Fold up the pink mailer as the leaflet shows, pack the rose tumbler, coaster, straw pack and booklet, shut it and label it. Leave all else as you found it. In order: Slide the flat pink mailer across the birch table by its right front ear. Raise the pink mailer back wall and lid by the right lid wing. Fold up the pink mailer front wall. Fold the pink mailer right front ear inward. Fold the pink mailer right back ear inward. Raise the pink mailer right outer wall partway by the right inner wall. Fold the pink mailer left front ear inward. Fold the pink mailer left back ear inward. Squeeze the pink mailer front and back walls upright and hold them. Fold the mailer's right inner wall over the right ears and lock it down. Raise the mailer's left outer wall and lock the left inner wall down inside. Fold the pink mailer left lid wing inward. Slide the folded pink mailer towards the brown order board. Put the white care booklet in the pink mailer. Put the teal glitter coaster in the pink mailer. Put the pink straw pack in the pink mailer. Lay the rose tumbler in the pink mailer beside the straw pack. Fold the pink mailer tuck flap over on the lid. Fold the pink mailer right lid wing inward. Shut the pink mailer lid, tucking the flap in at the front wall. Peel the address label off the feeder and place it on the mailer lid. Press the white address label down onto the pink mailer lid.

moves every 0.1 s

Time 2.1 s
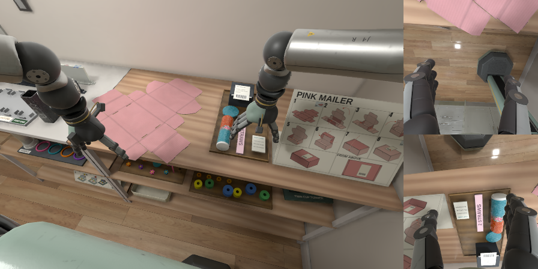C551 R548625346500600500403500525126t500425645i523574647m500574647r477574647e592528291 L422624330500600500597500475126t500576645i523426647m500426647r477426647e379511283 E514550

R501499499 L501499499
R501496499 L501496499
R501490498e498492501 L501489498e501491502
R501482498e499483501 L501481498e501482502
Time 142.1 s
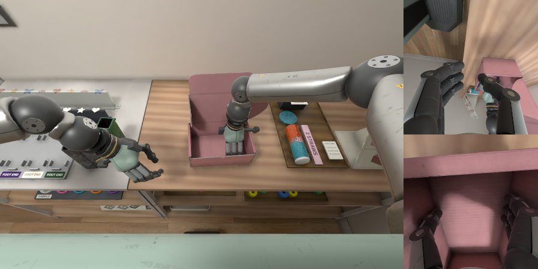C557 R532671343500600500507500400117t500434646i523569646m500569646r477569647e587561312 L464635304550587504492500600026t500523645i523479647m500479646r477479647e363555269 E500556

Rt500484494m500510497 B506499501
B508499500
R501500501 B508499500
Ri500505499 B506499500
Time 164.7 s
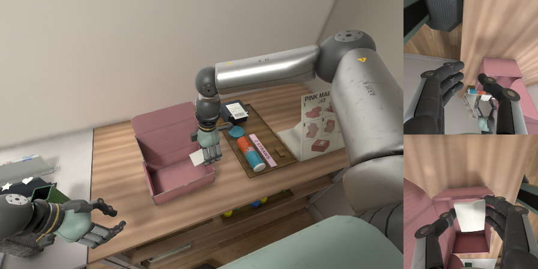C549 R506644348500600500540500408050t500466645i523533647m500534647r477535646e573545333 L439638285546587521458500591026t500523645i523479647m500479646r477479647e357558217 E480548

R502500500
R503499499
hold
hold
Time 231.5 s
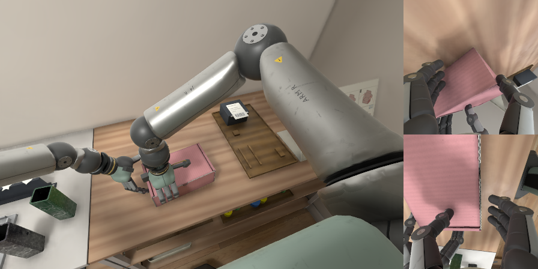C549 R469655320496600508542509410068t500456645i523542647m500542647r477542647e530541331 L447665337552582524518462591101t500559645i523441647m500441647r477441647e377562265 E480548

R501505500t500495500
hold
hold
Rt500497501 Lt500500499
hold
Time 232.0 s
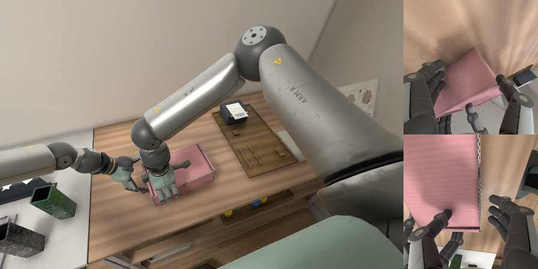C549 R469656320496599509542510410070t500454644i523543647m500543647r477542647e530542331 L447666337552582524518462591101t500560645i523441647m500441647r477441647e377562265 E480548

hold
Rt500498501
hold
Rt500498501 Lt500499500
hold
hold
hold
Rt500498501 Lt500499501
hold
hold
hold
hold
hold
Lt500499500
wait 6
R502482502t500500501i500498500m500498500r500498500 L496478502t500500499i500501500r500501500
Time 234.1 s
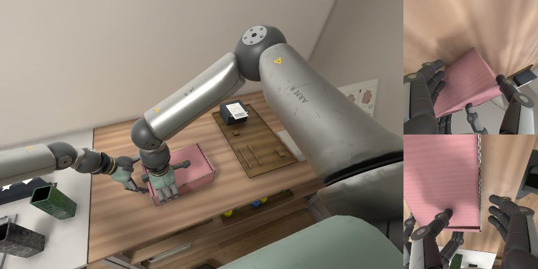C549 R469655320496599509542510410070t500455645i523543647m500543647r477542647e530542331 L447665337552582524518462591101t500560645i523441647m500441647r477441647e377562265 E480548

R505462505t500504500i500495500m500495500r500495500 L494458505500499500500t500501500i500505500m500504500r500504500
R516464516502500501500t500509500i500492500m500491500r500492500 L501454501497496501500t500501500
R529479527505500502500t500510499i500490500m500489500r500490500 L511461494494491501500i500505500m500504500r500504500
R536489535506500503500t500511500i500489500m500489500r500488500e539489504 L517472495490484502500i500505500m500504500r500504500e507482506
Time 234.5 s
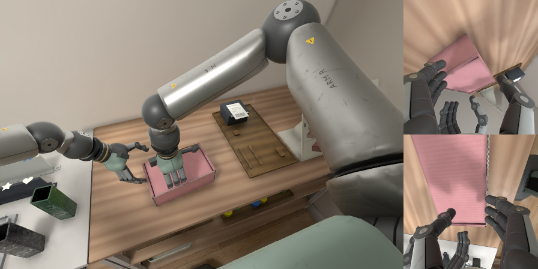C549 R478643329494599514542515410053t500462645i523534647m500533647r477534647e542533332 L448646337549584525509467594098t500561645i523447647m500445647r477445647e375552262 E480548

R538495538506501503500t500512500i500488500m500489500r500488500e540493503 L518483497485478503500i500505500m500504500r500504500e514486514
R537497539507501503500t500512500i500488500m500488500r500488500e540497502 L518489497483476503500i500505500m500504500r500504500e518490518
R535497538507501503500t500511500i500494500m500495500r500495500 L518490497484475502500i500505500m500504500r500504500e520492521
R535497537507501502500t500506500i500495500m500495500r500496500e544508500 L519490497484475503500i500505500m500504500r500504500
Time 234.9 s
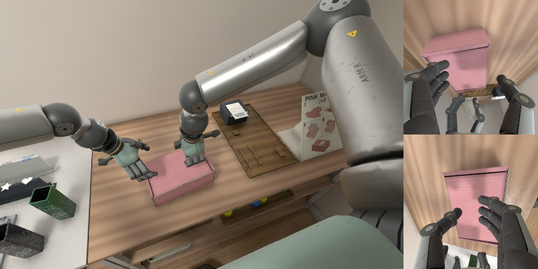C549 R493641346490597524540526412030t500475645i523523647m500523647r477522647e560530331 L454641335536591519474490596093t500561645i523453647m500450647r477450647e380546269 E480548

R536497535507500502500t500503499i500498499e546515499 L518490496485477503500i500505500m500504500r500505500
R537497536507500503500t500507498i500494499m500494499r500494499e546511495 L512493497490485502500i500505500m500504500r500505500
R536498536507501503500t500502500i500499500m500499500r500499500e545513492 Li500505500m500504500r500505500
R536499536507501503500t500501500e545519490 Li500505500m500505500r500505500
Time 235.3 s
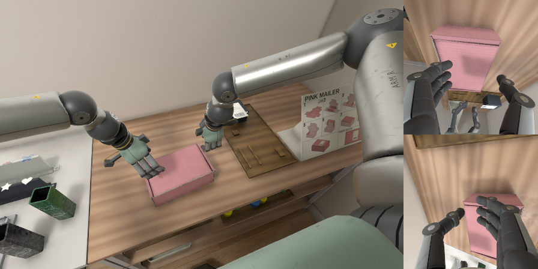C549 R509640362486593533538536415022t500479645i523519646m500519646r477519647e580535329 L458639335531594514457500590089t500561645i523458647m500455647r477456647e386544274 E480548

R537502534508501503500e543520488 Li500505500m500505500r500505500
R539505532514501506500e551526481 Li500505500m500505500r500505500
R539507529520501509500e557532473 L500500499i500505500m500505500r500505500
R540509525522502510500e557536465 Li500505500m500505500r500505500
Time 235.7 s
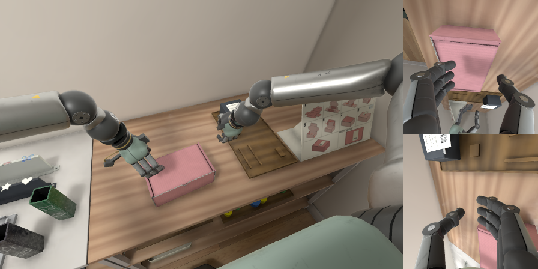C549 R526643377479582554532558425023t500479645i523520647m500520647r477520647e603546319 L458639335531594514458500591083t500561645i523464647m500460647r477461647e386544274 E480548

R538509523523502510500e551539461 Li500505500m500505500r500505500
R538510522523502509500e542537461 Li500505500m500505500r500505500
R536511521522502509500e528531469 Li500505500m500505500r500505500
R535510523522502509500e514529480 Li500505500m500505500r500505500
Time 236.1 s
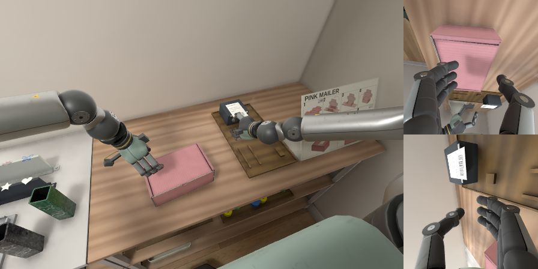C549 R542647388472557577521582446023t500479645i523520647m500520647r477520647e621561304 L458639335531594514458500591077t500561645i523470647m500466647r477467647e385544275 E480548

R536513524523502510500e504532489 Li500505500m500505500r500505500
R534515526521502509500e493532500 Li500505500m500505500r500505500
R524521531513501505500e483527512 Li500505500m500506500r500505500
R512522531506500503500e479520517 Li500505500m500506500r500506500
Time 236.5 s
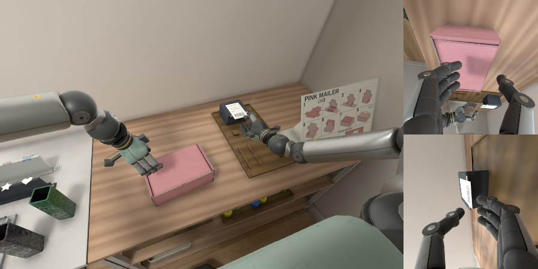C549 R556655401470535589512594467023t500479645i523520647m500520647r477520647e619573303 L458639335531594514458500591071t500561645i523475647m500472647r477473647e385544275 E480548

R503512518 Li500505500m500506500r500506500
Li500505500m500506500r500506500
R499498498 Li500505500m500506500r500506500
Li500505500m500506500r500506500
